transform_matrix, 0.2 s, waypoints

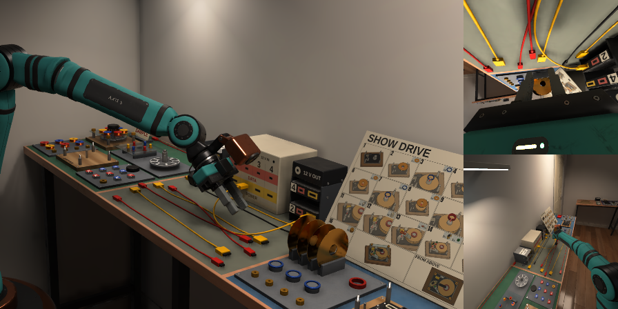R 314 -826 76, 5 -71 -70, 100 6 1, 30. Camera -761 -1619 576, 77 58 -27, 61 -79 3
matrix: -0.034 0.998 0.046 0.314 0.704 0.057 -0.708 -0.826 -0.710 0.008 -0.705 0.076; gripper: 0.030

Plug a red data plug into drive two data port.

matrix: 0.104 0.988 -0.110 0.290 0.669 -0.152 -0.727 -0.856 -0.736 0.002 -0.677 0.073
